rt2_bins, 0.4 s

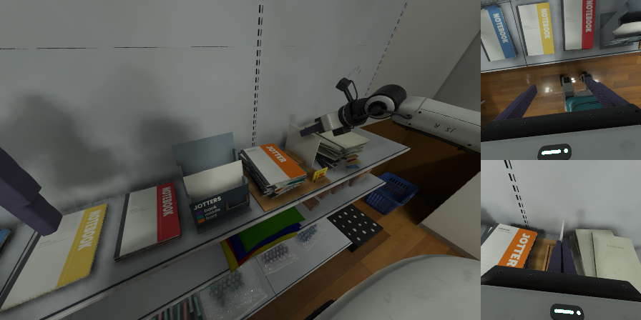R 523 -517 140, 77 -3 -64, -2 -100 3, 2. L 334 166 263, 0 0 -100, 0 -100 0, 128. Base. Head -28 36. Camera 147 -41 416, 71 -38 -59, -47 -88 0

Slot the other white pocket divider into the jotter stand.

0 126 128 153 133 128 131 255 128 128 128 128 128 128 0 128 128 128 128 128
